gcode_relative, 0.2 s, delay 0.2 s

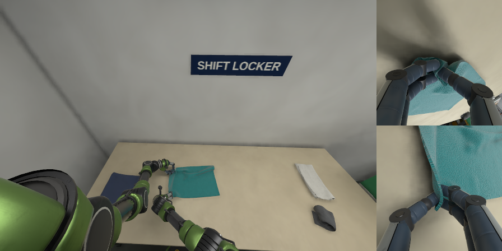R 405 240 838, 62 -20 -76, 20 -89 40, 0, tips 0 -6 146, 12 4 147, -12 4 147. L 589 282 838, 22 -47 -85, 80 -41 44, 0, tips 0 6 143, 12 -8 145, -12 -9 145. Base. Head 15 42. Camera 114 24 1810, 72 19 -67, 26 -97 0

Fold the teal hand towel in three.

T2 G91 G1 X0.0 Y0.0 Z0.0 A0.0 B0.0 C0.0 S13.6
T2 M100 (thumb) 0.0 0.6 0.7
T2 M100 (middle) 0.0 -1.6 0.3
